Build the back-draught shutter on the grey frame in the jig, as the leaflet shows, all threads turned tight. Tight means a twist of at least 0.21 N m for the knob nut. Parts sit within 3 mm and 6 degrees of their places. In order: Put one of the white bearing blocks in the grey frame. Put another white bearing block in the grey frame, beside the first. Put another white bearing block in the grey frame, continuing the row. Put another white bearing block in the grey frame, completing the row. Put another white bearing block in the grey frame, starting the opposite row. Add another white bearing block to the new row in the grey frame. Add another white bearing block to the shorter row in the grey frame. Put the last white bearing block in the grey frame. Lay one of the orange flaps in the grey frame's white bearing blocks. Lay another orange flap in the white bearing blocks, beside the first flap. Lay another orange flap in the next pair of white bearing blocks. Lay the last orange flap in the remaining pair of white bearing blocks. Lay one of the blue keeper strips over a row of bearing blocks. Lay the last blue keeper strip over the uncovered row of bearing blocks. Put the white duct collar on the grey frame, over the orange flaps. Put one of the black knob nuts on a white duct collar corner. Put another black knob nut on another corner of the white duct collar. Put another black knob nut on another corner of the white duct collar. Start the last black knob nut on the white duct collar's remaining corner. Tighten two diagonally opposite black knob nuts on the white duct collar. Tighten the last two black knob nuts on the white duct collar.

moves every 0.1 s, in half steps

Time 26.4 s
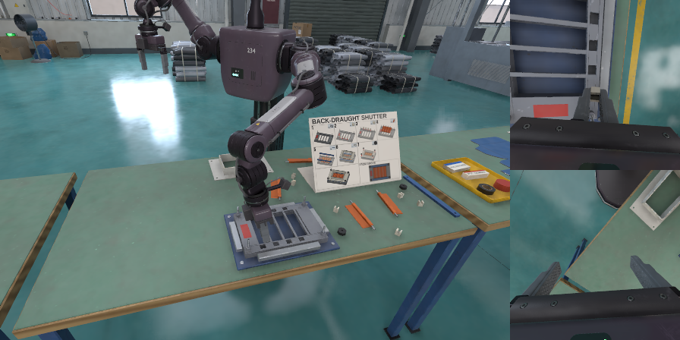C533 R399562522500600500587500451110e404489599 L510648383522597488523483404013e539554444

L500520500
hold
hold
hold
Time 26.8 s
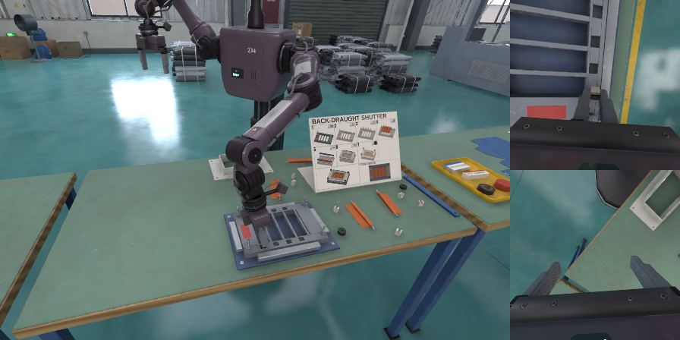C533 R399562523500600500587500451110e404489599 L510650382522597487525481405013e537556444

hold
hold
L503498503
hold
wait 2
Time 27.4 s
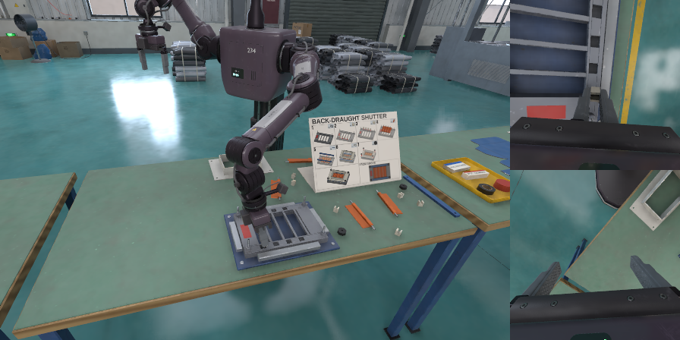C533 R399562522500600500587500451110e404489599 L510650382522597487525481405013e537556444

L500498503502500501500
L499502504
L500506506
L498506506
